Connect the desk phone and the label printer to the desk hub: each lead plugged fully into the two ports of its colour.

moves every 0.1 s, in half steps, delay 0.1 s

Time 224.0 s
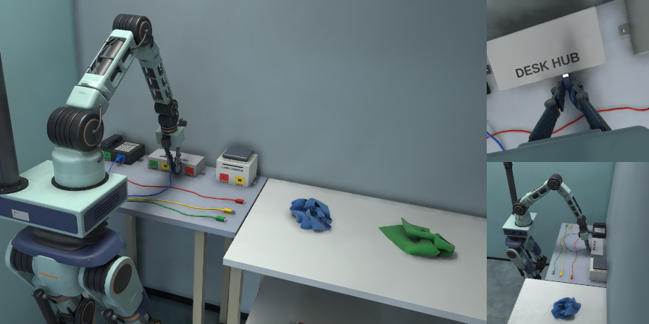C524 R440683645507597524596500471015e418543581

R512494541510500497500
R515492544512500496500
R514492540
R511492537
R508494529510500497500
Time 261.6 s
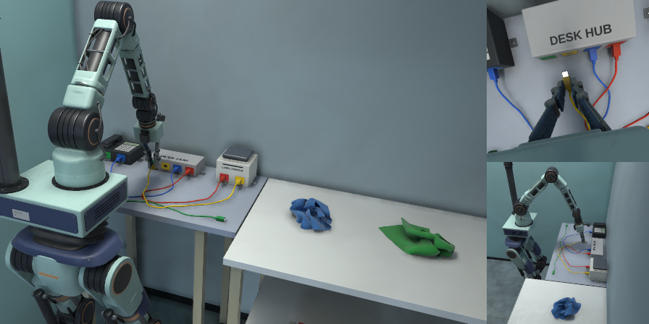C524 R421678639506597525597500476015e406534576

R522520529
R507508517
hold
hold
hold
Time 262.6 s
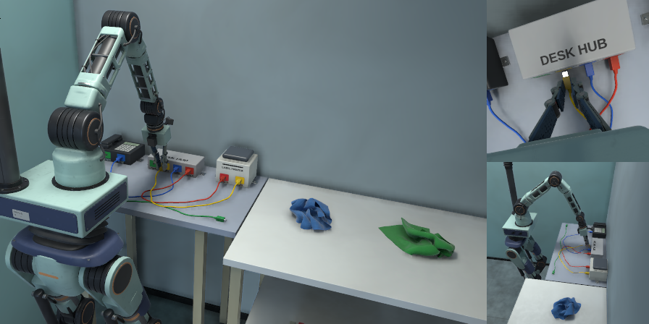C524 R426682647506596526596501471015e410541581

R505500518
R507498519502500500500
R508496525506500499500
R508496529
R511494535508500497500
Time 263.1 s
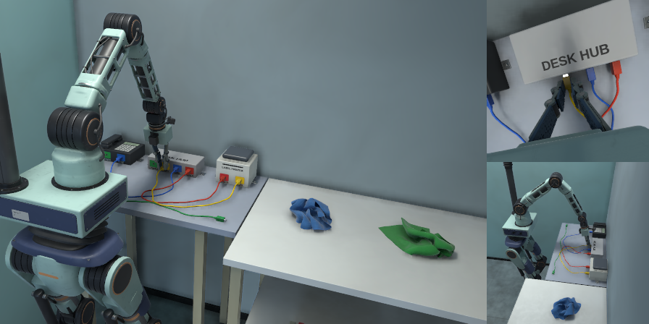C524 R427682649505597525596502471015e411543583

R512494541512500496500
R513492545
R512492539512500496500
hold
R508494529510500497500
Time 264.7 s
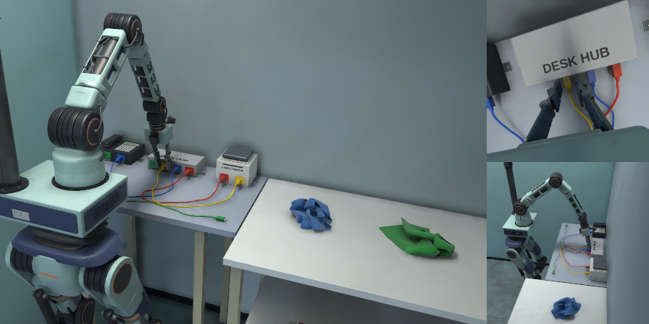C524 R427682650506597525596502471030e411543583

R494480489
R487458480500498500500
R469442468502484500500
R449442457500468500500
R425456455498456498500
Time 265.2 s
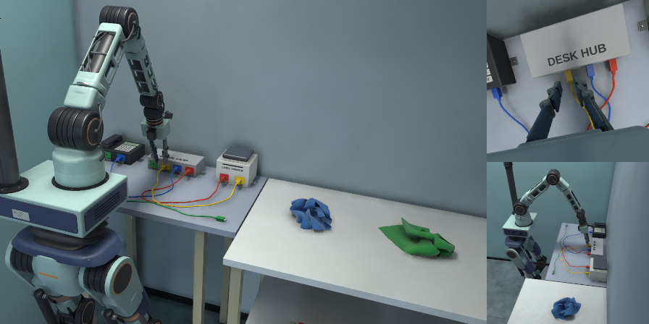C524 R424674646505596526597502476030e409536577

R403478458498448498500
R389496462498446500500
R390502464500446500500
R388506466500446500500
R388506466498446500500
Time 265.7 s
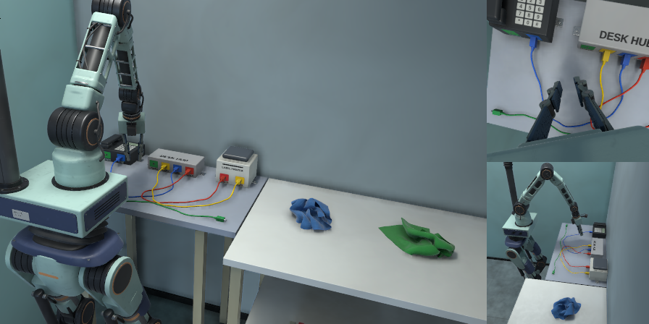C524 R398668634494596526598500522030e406527568

R388506466498446500500
R388506464498444502500
R390506464500446502500
R392508465500446500500
R390514464500446500500
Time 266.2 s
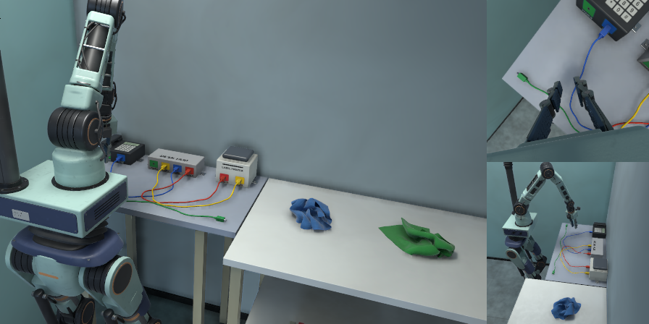C524 R368670625482596520574500567030e402528569

R392520467500448500500
R405522470500452500500
R420522475500460502500
R442518480498470502500
R460512488500480500500
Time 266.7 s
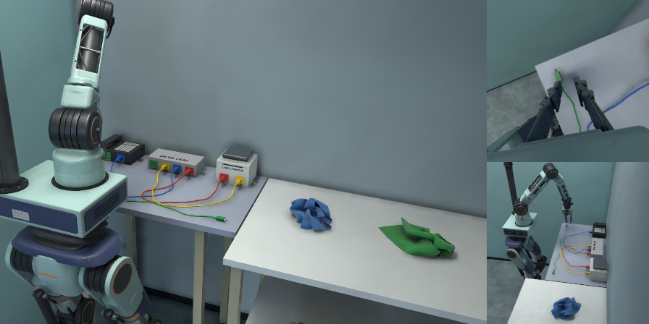C524 R342675616476597510537499593030e393533576

R479506493500490500500
hold
hold
hold
R502514498
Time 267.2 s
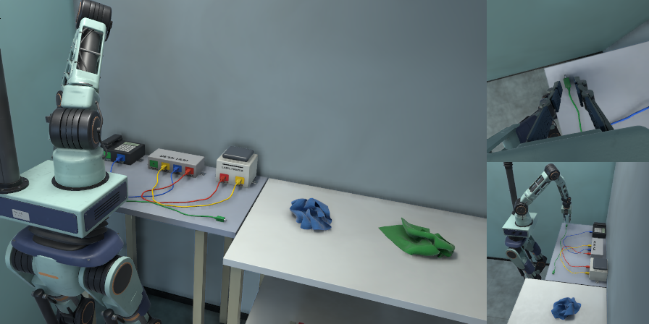C524 R336676614475597507527500596030e391535578

R503530493
R505544491
R503546493
R503540495
R500528498
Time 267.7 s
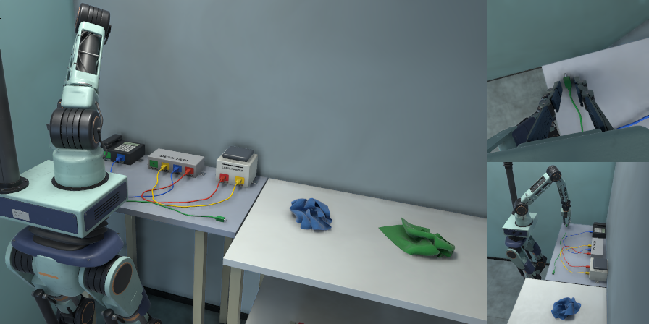C524 R337684612475597507528500596030e388540582

R500514500
hold
hold
R500500500500500500470
hold
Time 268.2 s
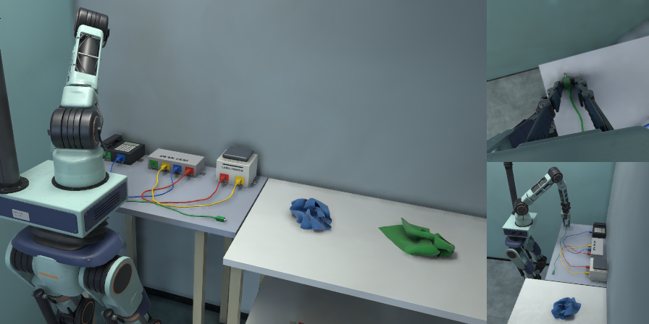C524 R337688612475597507528500596030e386542584

hold
hold
hold
hold
hold
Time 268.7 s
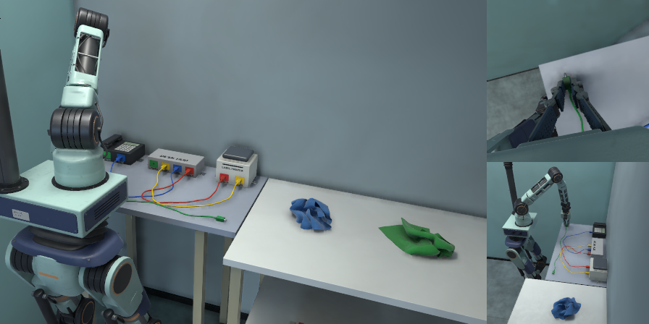C524 R337688612475597507527500596015e386542584

hold
R506486511500502500500
R512470525500508500500
R515464534500522500500
R515464536500538500500
R518466540500550500500
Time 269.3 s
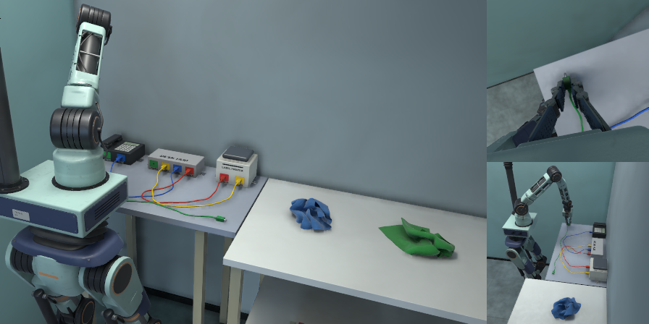C524 R339683618476597510538500592015e389539582

R519466546502554500500
R522470551502556500500
R522476555502556500500
R525486557500556500500
R527494557500556500500
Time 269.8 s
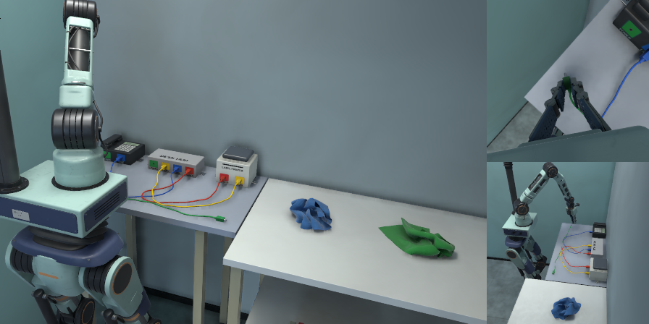C524 R345675631484596521579500562015e382534575

R527500557502556498500
R525504557502556498500
R525510557502556498500
R526514555502556500500
R524518553502556500500
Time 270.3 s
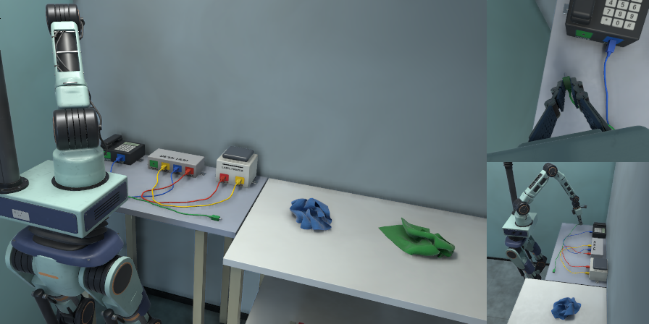C524 R352676646497597525599499513015e369538576

R522522551502554500500
R519522548502546498500
R519518544502536498500
R516514540502520500500
R513510532
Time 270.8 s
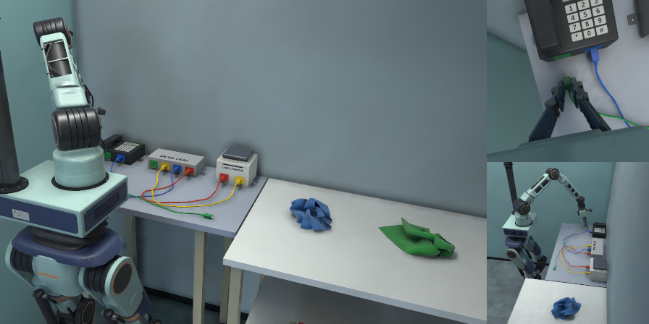C524 R357682659509597525596498472015e358550581

R509506519
R501502506
hold
hold
R502500500
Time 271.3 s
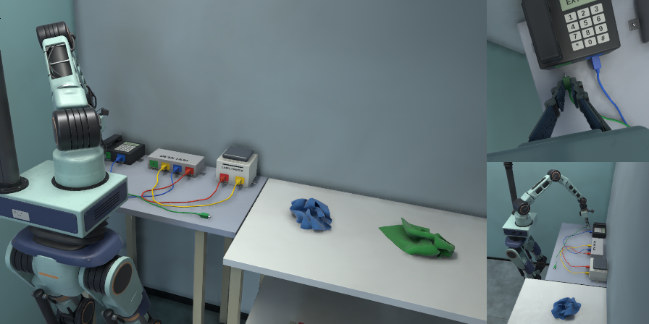C524 R359683663509596525596499471015e359553583

hold
R503500504498500500500
R503500508498498500500
R504500512
R504500512
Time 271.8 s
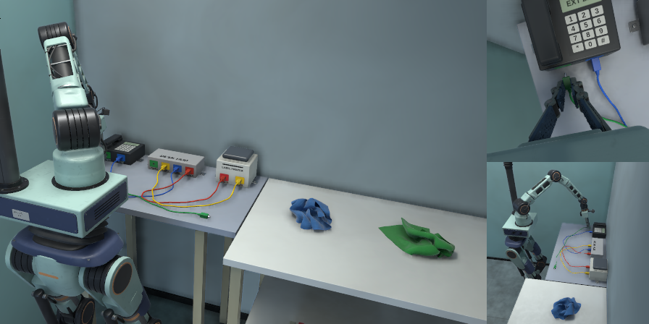C524 R359683664508597524596499472015e360554584

R504500512
R504502512
R504500516
R505500518
R507498517
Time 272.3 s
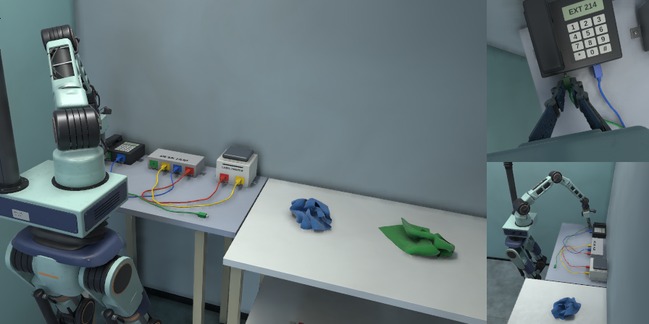C524 R360683668508597524596499472015e361556586

R507496521504500499500
R510494527506500499500
R511492533508500499500
R512492539510500499500
R514490542514500498500
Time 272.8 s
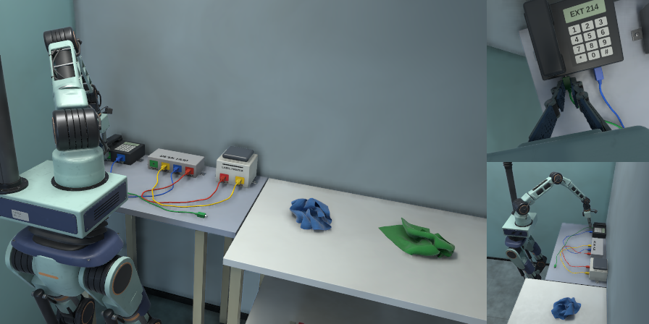C524 R361683669508597523596498472015e362558588

R511490537
R511490535
R510492527508500499500
R507494517506500499500
R503496506504500499500
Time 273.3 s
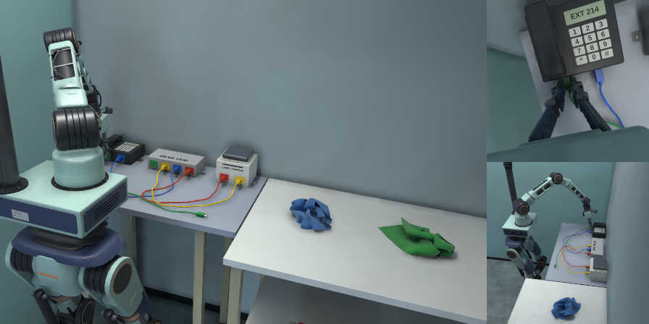C524 R361683669508597523596499472015e362558588

R502496498
R501496496502500500500
hold
hold
R500498498500500500500
hold
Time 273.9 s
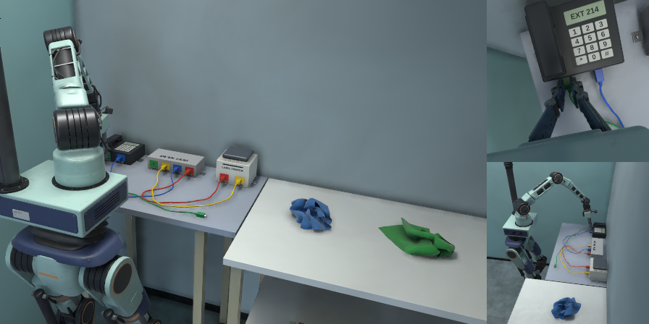C524 R361683669508597524596499472015e362557587

R500498498
hold
R500500500
hold
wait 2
R500500500500500500515
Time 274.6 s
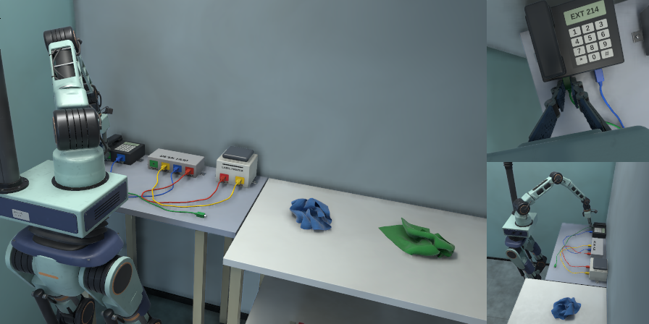C524 R361683669508597524596499472015e362557587

hold
hold
hold
hold
R499486492
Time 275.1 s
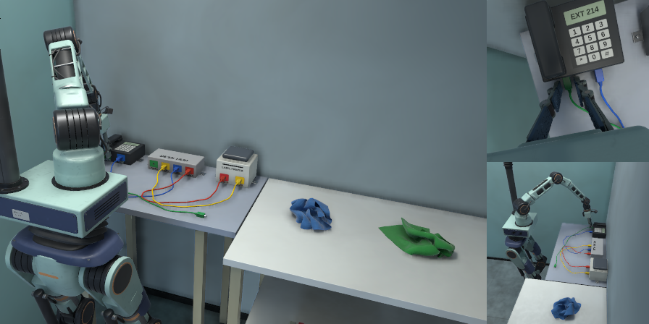C524 R361683669508597524596499472030e362557587

R497464482
R507444463500508500500
R522434442500520500500
R548446428500530500500
R575468420500536500500
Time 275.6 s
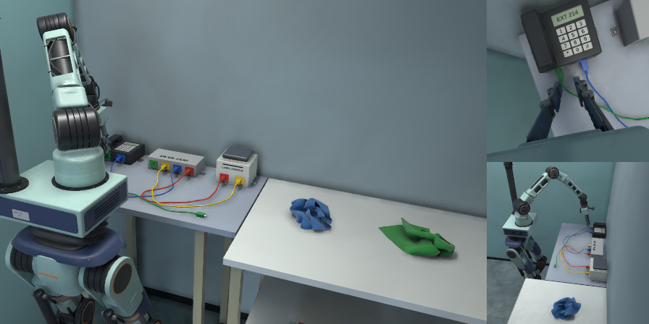C524 R364671660510597524593499463030e362546580

R595488417498540500500
R599498419498540500500
R601504418498540500500
R599504421500538498500
R601502420500540498500
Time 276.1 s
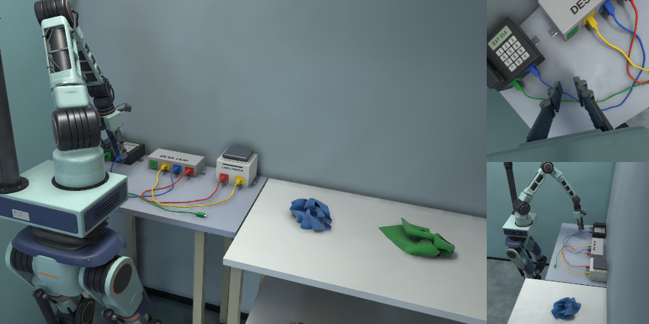C524 R389669638517597519574500433030e366534570

R598502421498540500500
R601504418498540500500
R601502418500540498500
R599502419500540498500
R598502421498538500500
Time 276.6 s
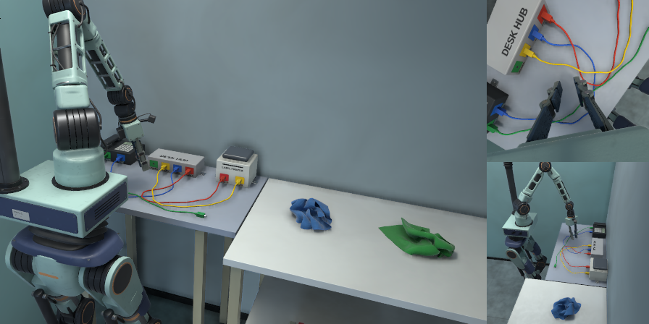C524 R416669616523597512544500410030e374529567

R599502421498538500500
R599502419500540498500
R599502419500540498500
R599504419500540498500
R599510421498538500500
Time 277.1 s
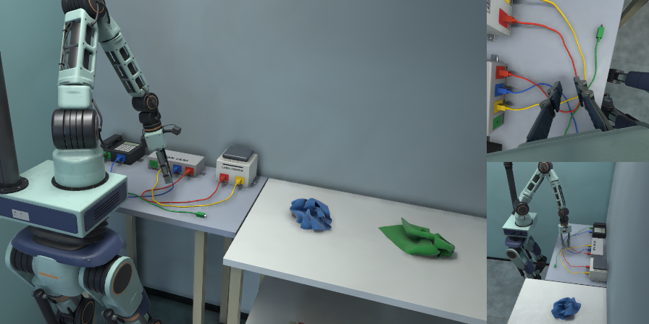C524 R443670595525597502509500400030e388526567

R598516421498538498500
R590520426500536498500
R578522436500532498500
R561520451500526500500
R543516465500518498500
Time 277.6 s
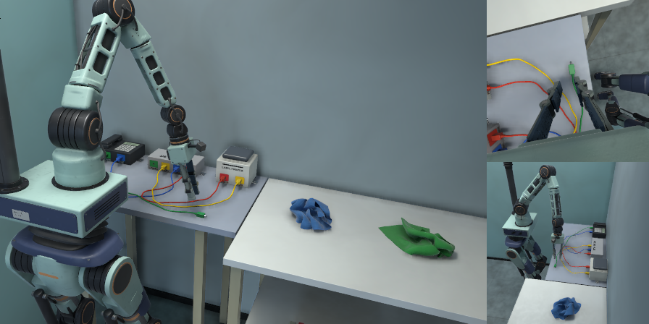C524 R468675575524597493474500403030e411530570

R525510478500510498500
hold
hold
hold
R500502500
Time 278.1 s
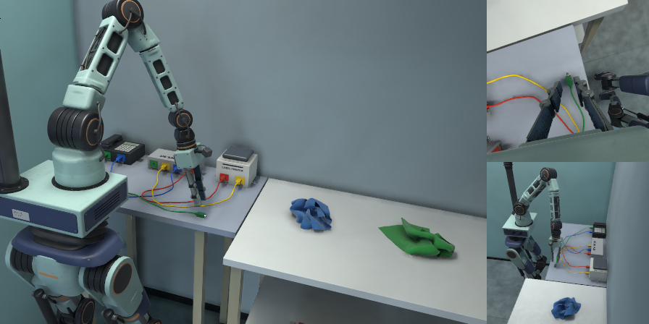C524 R472676572525597492470500405030e414531570

R500514500
R500530500
R500544498
R500548498
R500540498
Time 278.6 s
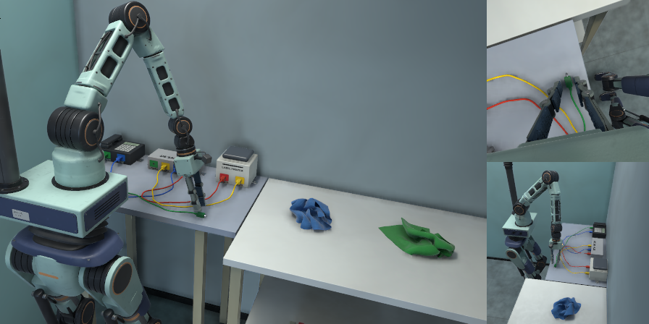C524 R472685572525597492470500405030e420536574

R500528500
R500514500
hold
hold
R498498500500500500470
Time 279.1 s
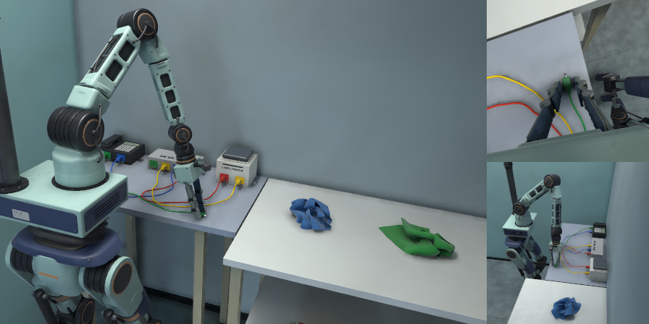C524 R472689571525597492470500405030e423539575

hold
R500500500
hold
hold
hold
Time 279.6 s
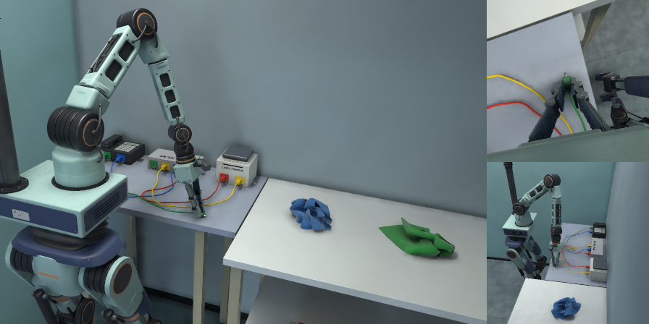C524 R471689571525597492470500405015e423539575

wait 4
R502500500
hold
hold
hold
R493482509500498500500
R487458518500494500500
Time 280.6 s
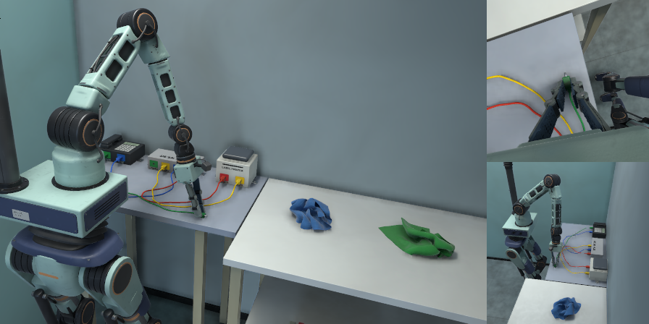C524 R472688571525597492470500405015e423539575

R476432528500478500500
R467420537500462500500
R452416556498450500500
R438426572498446500500
R428450585498444500500
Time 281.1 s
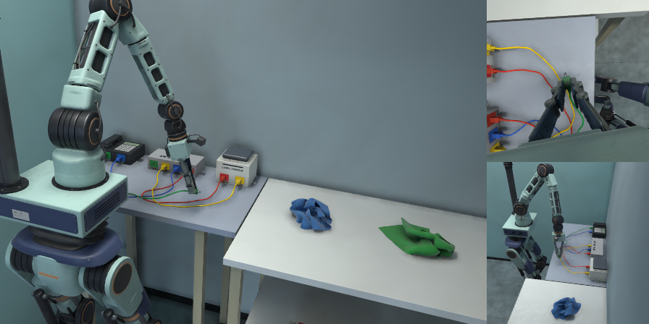C524 R462669582526597500500500400015e407526566

R421474595500444500500
R418490599500444500500
R416498601500444500500
R416502599500444500500
R416504599500442502500
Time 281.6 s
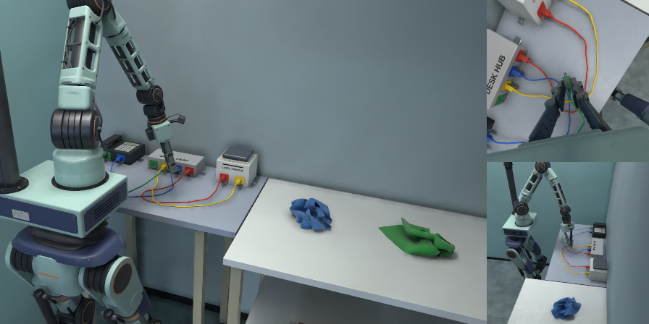C524 R441664608523596512550499413015e394523562

R417514597500444502500
R421530595502444502500
R426550588502444502500
R435564580502446502500
R450566570500454502500
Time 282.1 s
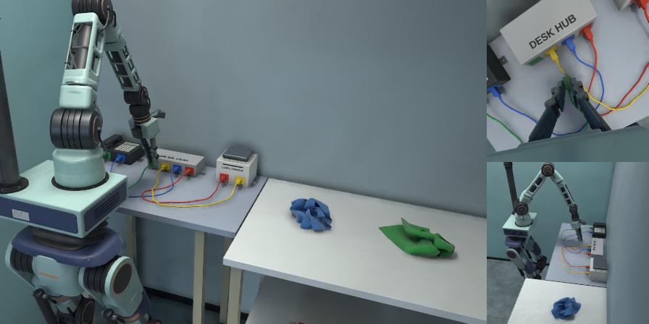C524 R419672633514597522587499451015e393529571

R465558562500464500500
R483540549502480500500
R497522537
R503508520
R501502506500500502500
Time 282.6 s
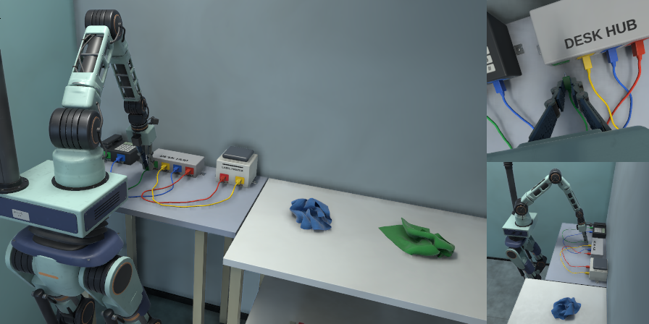C524 R412683647509597524596499471015e397541583

R500500500
hold
hold
R503498504
R503496510
R504496512500498500500
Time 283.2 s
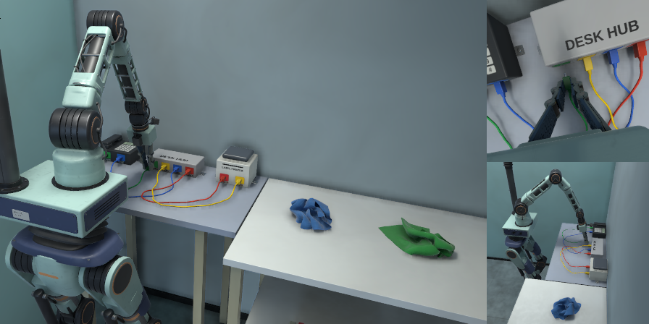C524 R413683647508597525596500471015e398541584

R502496512
R504498512
R504500514
R504500516
R505500518
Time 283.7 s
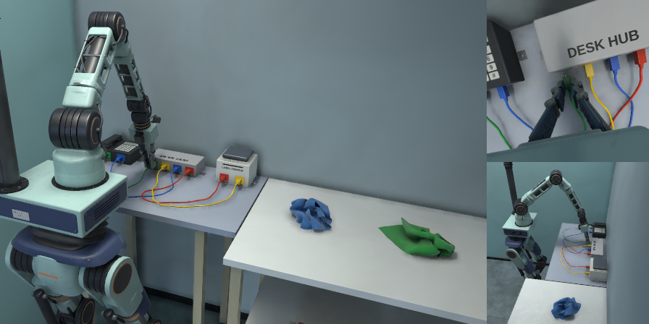C524 R413682650508597525596500472015e399542584

R505498518502500500500
R507496521506500497500
R510496527508500497500
R511494531
R513492536510502497500
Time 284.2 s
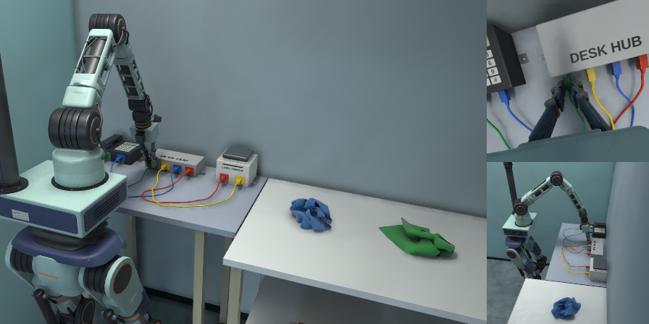C524 R414683653508597524596499472015e399544585

R514490542512502496500
hold
R513490534
R510492525510500499500
R508494515508500499500
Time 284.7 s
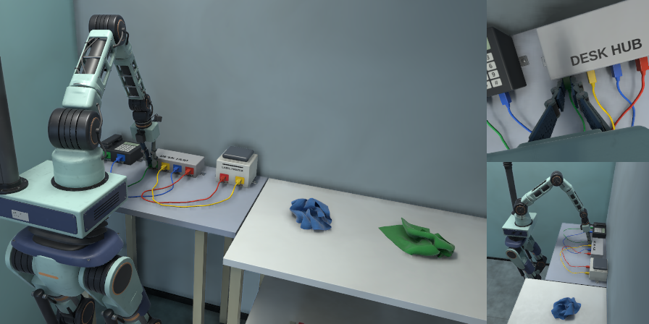C524 R414683654508597524596499472015e399545586

R505496505504500499500
R501496496
hold
R501496496
R501496496
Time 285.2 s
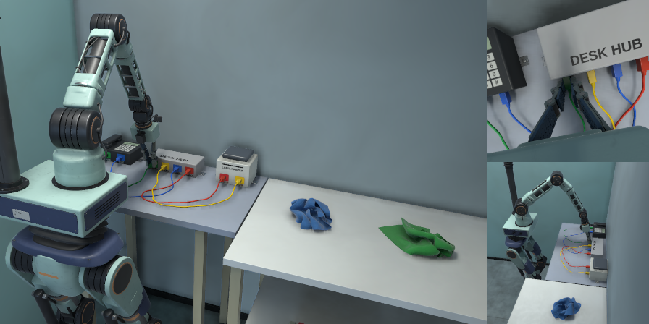C524 R414683654508596526596500472015e399543585

hold
R500498498500500500500
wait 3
R500500500
hold
hold
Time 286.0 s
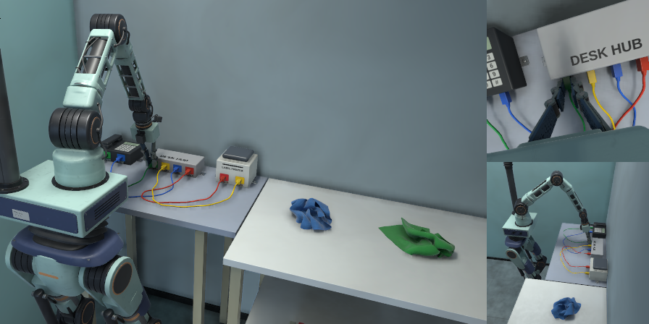C524 R414683654508596526596500472015e399544585

hold
R500500500500500500515
hold
hold
hold
hold
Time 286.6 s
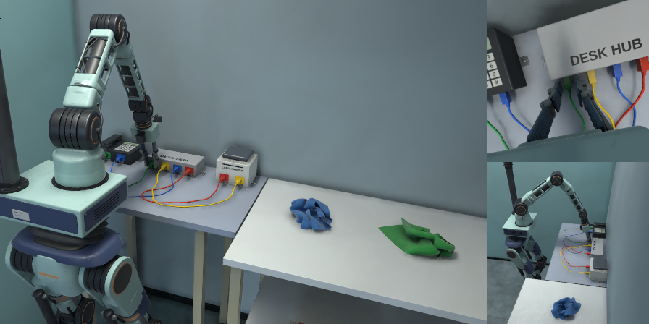C524 R414683654508596526596500472030e399544585

R499488494
R498470486
R495450477
R492434471498500498530
R489418467
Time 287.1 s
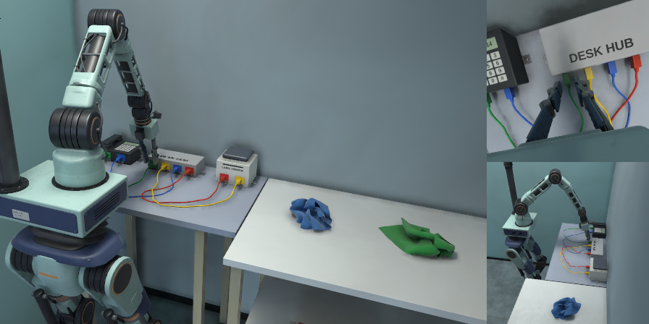C524 R414677651508596526596500472030e398539581

R489410467
R492416471
R495426477
R496444484
R497460490
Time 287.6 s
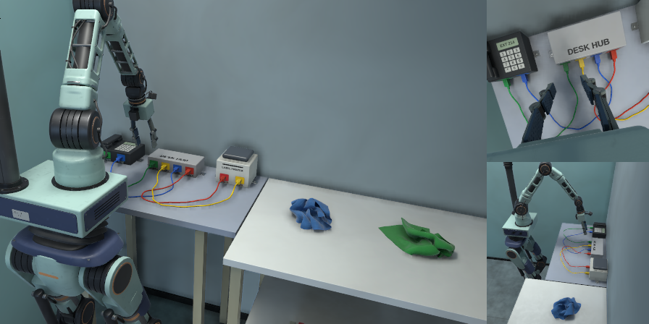C524 R411655643509596525596499472060e395524565

R497478494
R500492498500502502500
hold
R500502502500500500500
hold
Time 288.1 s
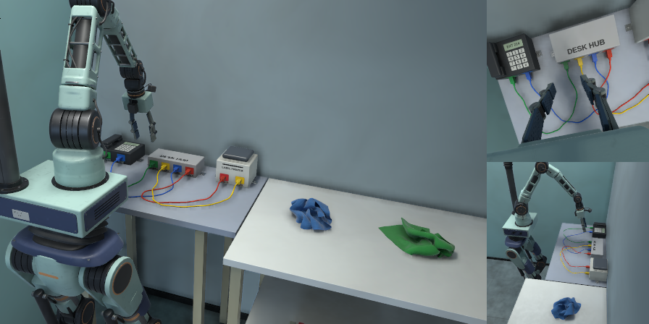C524 R411649642508596525596500471060e395521560

R500500500
hold
hold
hold
hold
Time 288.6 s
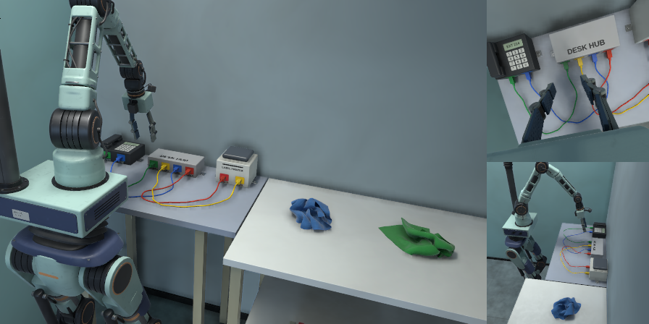C524 R411649642508596525596499472060e395522560

hold
hold
hold
hold
hold
